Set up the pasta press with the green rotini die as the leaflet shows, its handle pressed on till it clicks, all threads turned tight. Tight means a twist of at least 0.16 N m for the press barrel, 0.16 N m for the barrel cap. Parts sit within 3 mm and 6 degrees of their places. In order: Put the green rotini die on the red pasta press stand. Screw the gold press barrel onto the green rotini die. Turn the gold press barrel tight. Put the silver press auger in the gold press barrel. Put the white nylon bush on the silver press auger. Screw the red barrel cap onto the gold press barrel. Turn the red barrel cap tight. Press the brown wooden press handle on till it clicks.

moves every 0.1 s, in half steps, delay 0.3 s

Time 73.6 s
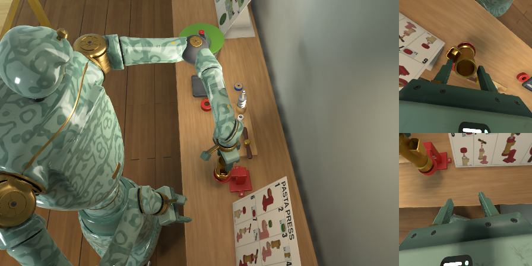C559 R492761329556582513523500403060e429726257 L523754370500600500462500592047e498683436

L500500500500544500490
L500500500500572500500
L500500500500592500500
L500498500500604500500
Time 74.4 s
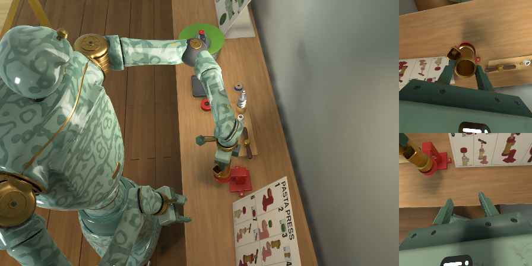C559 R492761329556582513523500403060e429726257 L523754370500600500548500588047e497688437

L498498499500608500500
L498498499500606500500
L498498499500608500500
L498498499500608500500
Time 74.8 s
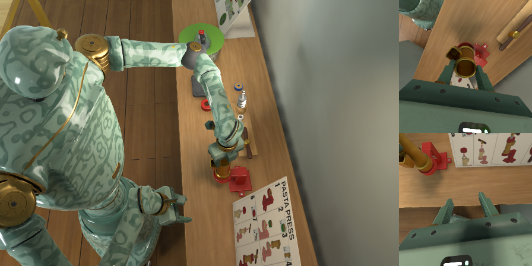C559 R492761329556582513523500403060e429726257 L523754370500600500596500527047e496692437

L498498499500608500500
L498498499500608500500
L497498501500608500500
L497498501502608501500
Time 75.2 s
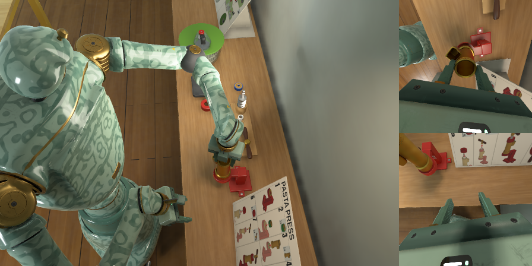C559 R492761329556582513523500403060e429726257 L523754370500600500586500449047e496696437

L497498501502608501500
L497498501502608501500
L497498501502608501500e493522495
L497498501502606501500
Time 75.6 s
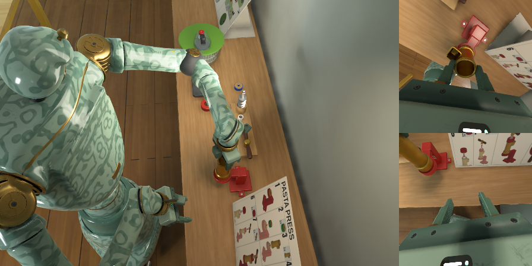C559 R492761329556582513523500403060e429726257 L523754370500600500523500403047e495699437

L497498501502608501500
L497498503502596501500
L497498503502582501500
L497498503502566501500
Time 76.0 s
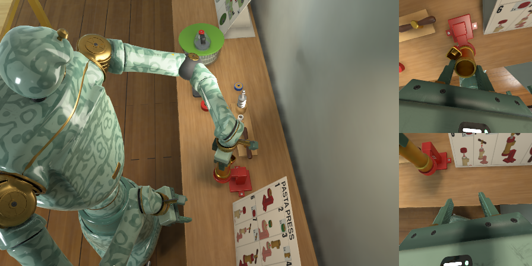C559 R492761329556582513523500403060e429726257 L523754370500600500446500416047e493704436

L497498503500552500500
L497498503500542500500
L497498501502536501500
L498498499502526501500
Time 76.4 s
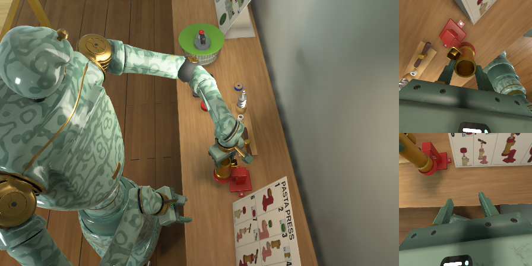C559 R492761329556582513523500403060e429726257 L523754370500600500412500452048e492706435

L498498499500512500500
hold
hold
hold
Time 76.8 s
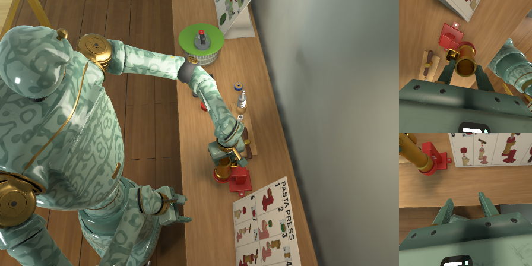C559 R492761329556582513523500403060e429726258 L523754370500600500405500469047e492706435

hold
hold
L499498497
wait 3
L498498499500510500500
L498498499500518500500
L498498499500514500500
L498498499500508500500
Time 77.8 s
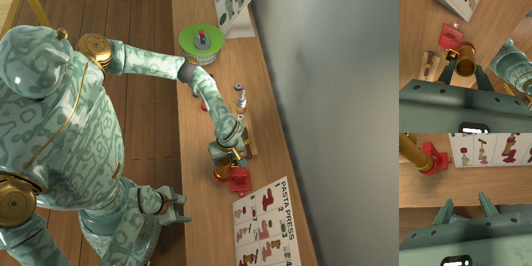C559 R492761329556582513523500403060e429726257 L523754370500600500404500471047e492706435

hold
hold
L498498499500506500519
hold
hold
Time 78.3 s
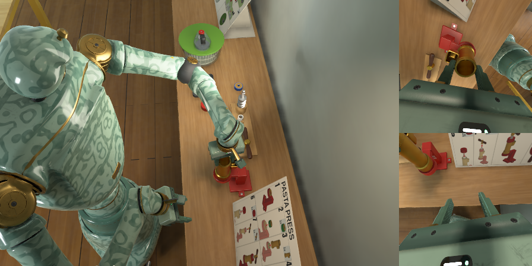C559 R492761329556582513523500403060e429726257 L523754370500600500403500475047e492706435

hold
L500490500
L498472499
L502456512499494497500
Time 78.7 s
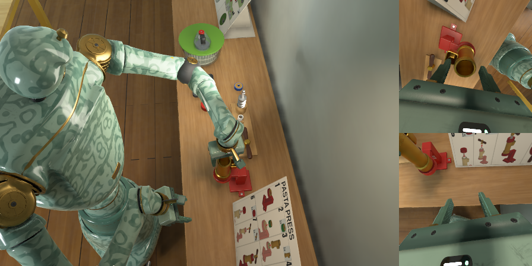C559 R492761329556582513523500403060e429726257 L523754370500600500403500478066e492706434

L509448532500482494500
L517460559503470488500
L523484582502458484500
L527502599501450481500
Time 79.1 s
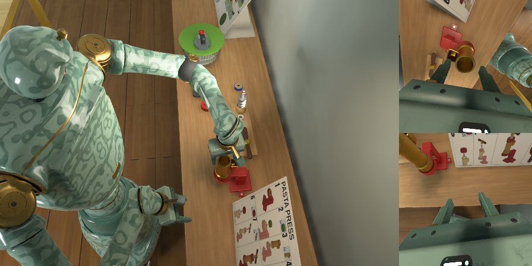C559 R492761329556582513523500403060e429726257 L524748371501600500403501474066e494701438

L528508602500448478500
L528508602498448478500
L527508599496450479500
L527508599494450478500
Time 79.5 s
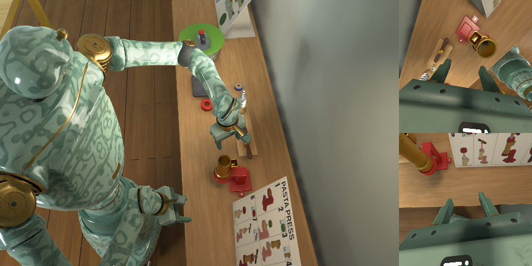C559 R492761329556582513523500403060e429726257 L529745389513599503418513445066e489699454

L528508602493450475500
L527508599493452475500
L527506599490452477500
L526506601486452475500
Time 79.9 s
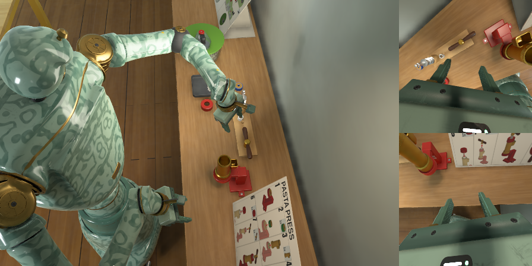C559 R492761329556582513523500403060e429726257 L535747411528596508447522418066e479698470

L526506601485452472500
L526506601483454472500
L527506599483456474500
L527510595482458475500
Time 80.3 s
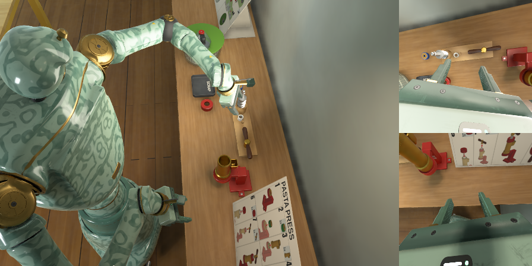C559 R492761329556582513523500403060e429726257 L541749433541590512485520403066e468696482

L521518582482464475500
L515526560486474481500
L507532531493488491500
L503528510
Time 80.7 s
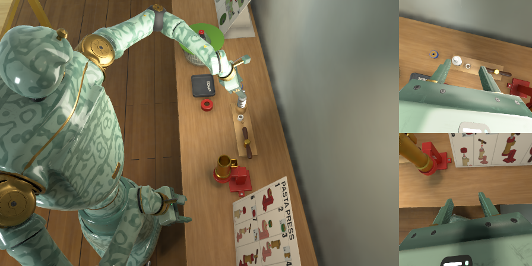C559 R492761329556582513523500403060e429726257 L546751453553583516519506402066e460692489

hold
hold
hold
hold
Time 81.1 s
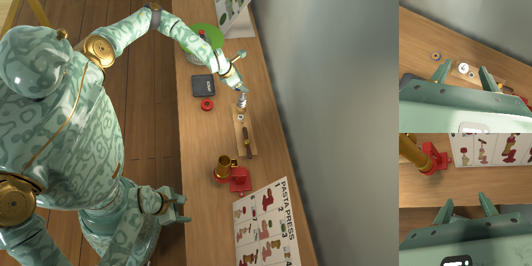C559 R492761329556582513523500403060e429726257 L548757460557581516528500404066e458693489

hold
hold
hold
L500500500
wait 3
L504510500500500500474
L512522498501500498500
L513534499
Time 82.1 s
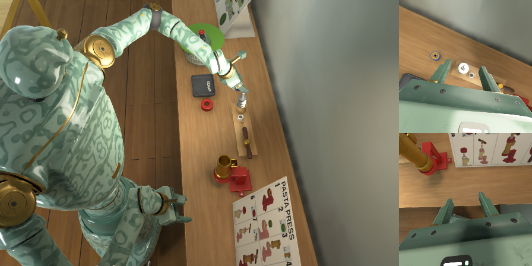C559 R492761329556582513523500403060e429726257 L548757460557581516528500404066e459693489

L511540500
L506542500
L500542500
L498536499
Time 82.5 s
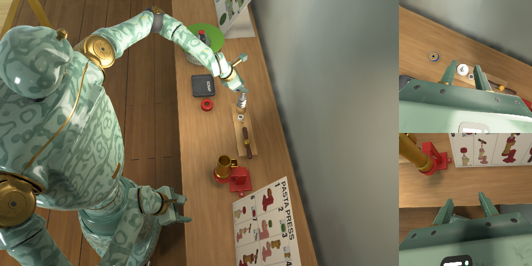C559 R492761329556582513523500403060e429726257 L550762460557580517528500404040e460697487

L498526499
L500514500
hold
hold
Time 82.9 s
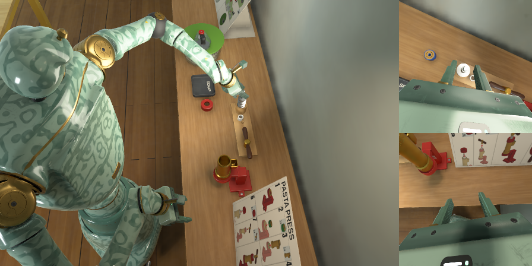C559 R492761329556582513523500403060e429726257 L551771459558580517528500404040e461701485

hold
L497498501500500500460
hold
hold
hold
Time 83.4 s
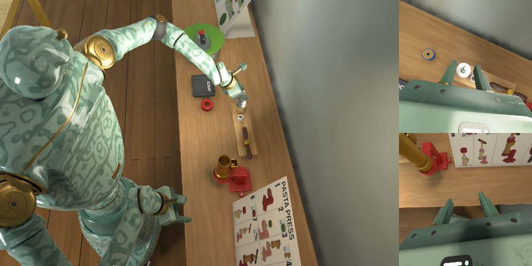C559 R492761329556582513523500403060e429726257 L551772459558580517528500404040e461701485

L500490500
L500472500
L501446498
L499424497500502500500
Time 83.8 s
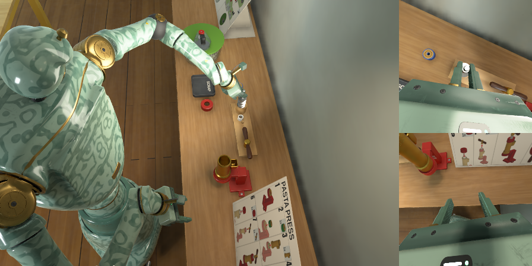C559 R492761329556582513523500403060e429726257 L551772459557580517528500404015e461701485

L494416483499506502500
L485420457500514504500
L475434429500524504500
L467446411500530506500
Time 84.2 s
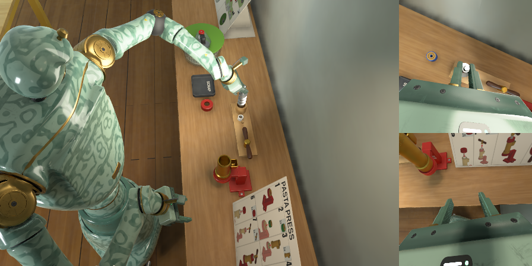C559 R492761329556582513523500403060e429726257 L551760459557580516527500404015e460695488

L464454402500534506500
L465458400500536506500
L464458397500536506500
L463456399499536504500
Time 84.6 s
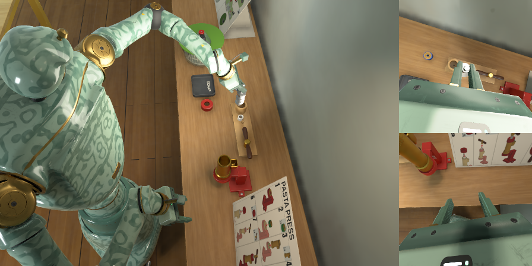C559 R492761329556582513523500403060e429726257 L545747443556583506509501400015e461692488

L461456398497536501500
L463456399497534501500
L464456397498534499500
L463456399496536499500
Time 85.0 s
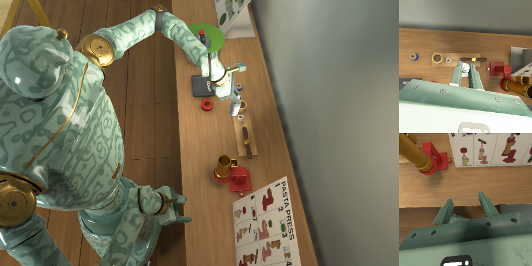C559 R492761329556582513523500403060e429726257 L537738422553585491482501402015e466693485

L461456398497536497500
L460456400495536496500
L463458405496534494500
L466458409496530494500
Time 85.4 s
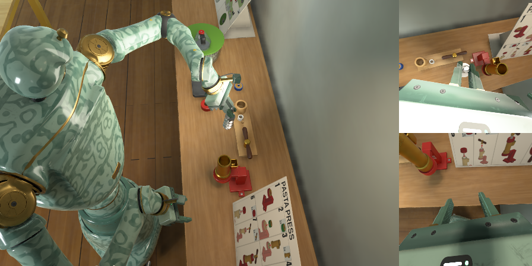C559 R492761329556582513523500403060e429726257 L529729400549584477458499409015e474695477

L473470427496524494500
L482486449497518497500
L487496473497510497500
L493498491
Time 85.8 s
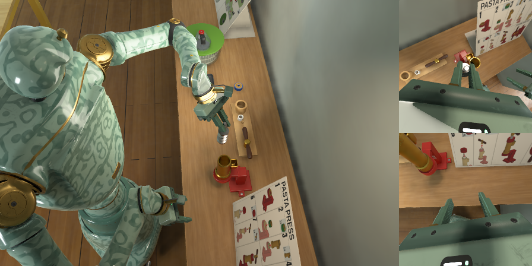C559 R492761329556582513523500403060e429726258 L522720380545581464438500422015e482696467

hold
hold
hold
hold
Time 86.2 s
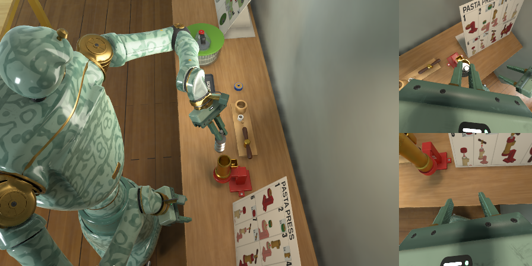C559 R492761329556582513523500403060e429726257 L520720375545580460433500426015e483697465

L508504486
L518508471
L520508465
L517508468
L509514482
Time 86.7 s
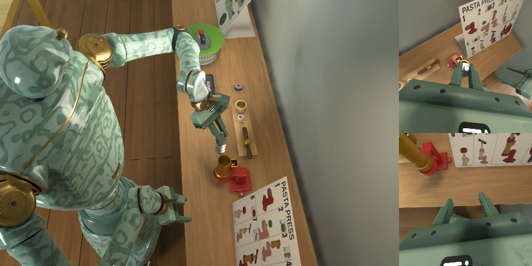C559 R492761329556582513523500403060e429726257 L522721372544580460433500426015e485698462

L501524496
L499534502
L499540502
L497548501
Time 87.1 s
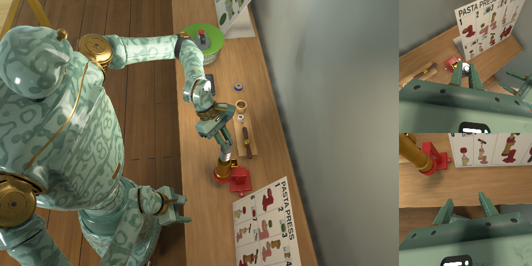C559 R492761329556582513523500403060e429726257 L524724368544580460433500426015e486701458

L497556501
L498560499
L498558499
L497548501
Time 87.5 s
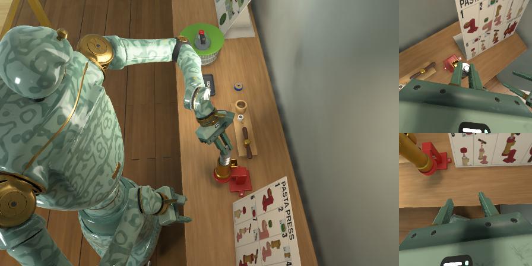C559 R492761329556582513523500403060e429726257 L524735368545580460433500426015e483707459

L498536499
L497526501
L498522499
L498512499
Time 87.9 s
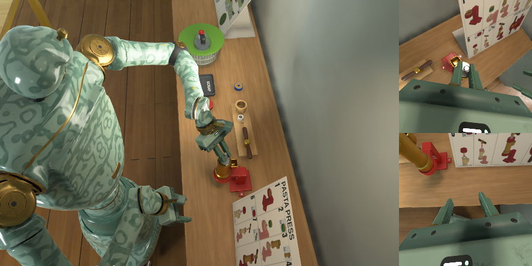C559 R492761329556582513523500403060e429726257 L525746368545580460433500426015e480712459

hold
hold
L498508499501500503522
hold
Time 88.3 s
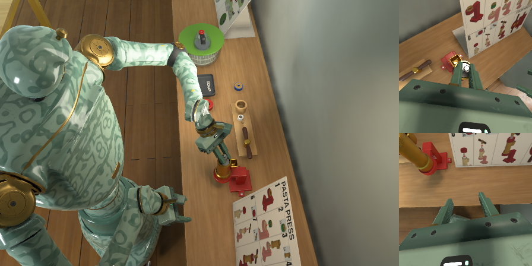C559 R491761329556582513523500403060e429726257 L524748368545579459433500426015e480713460

hold
L500500500
L500496500
L500480500
L501460503
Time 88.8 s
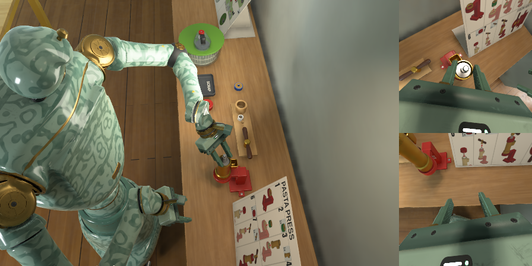C559 R492761329556582513523500403060e429726257 L524749368544580460433500426037e480713459

L504438512500494504500
L507426526500484511500
L518444557502462522500
L529476589504442532500
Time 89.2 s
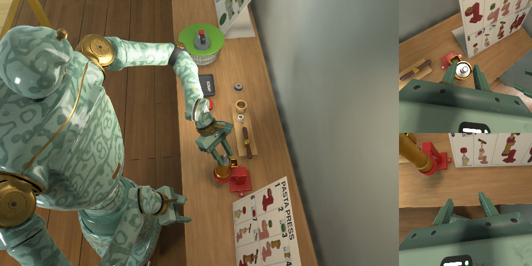C559 R492761329556582513523500403060e429726257 L525743368544580460433499425037e482709460

L534508604506430535500
L533530606506424533500
L529548600508424527500
L527560595511424522500
